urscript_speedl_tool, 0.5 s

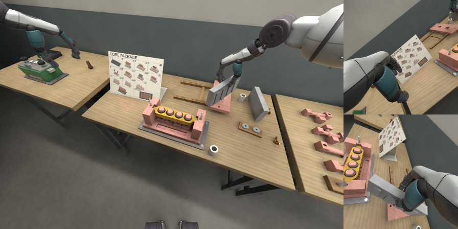R 284 358 506, 9 99 -11, -62 14 77, 24, tips 22 36 153, 29 81 154, 6 81 155. L -461 233 498, 1 100 -1, -49 0 -87, 69, tips 21 -13 153, 29 -103 155, 6 -103 155. Base. Head 0 51. Camera 616, 0 78 63, 100 0 0

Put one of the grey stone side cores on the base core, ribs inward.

speedl(in_tool([0.213, 0.099, -0.036, -0.01, 0.13, 0.95]), a=5) # right
rq_move(234) # right
set_thumb([0.000, 0.000, 0.000]) # right
set_index([0.000, 0.000, 0.000]) # right
set_middle([0.000, 0.000, 0.000]) # right
speedl(in_tool([0.000, 0.000, 0.000, 0.00, 0.00, 0.00]), a=5) # left
rq_move(107) # left
set_thumb([0.000, 0.000, 0.000]) # left
set_index([0.000, 0.000, 0.000]) # left
set_middle([0.000, 0.000, 0.000]) # left
set_base([0.000, 0.000, 0.000])
set_head([0.00, 0.00])
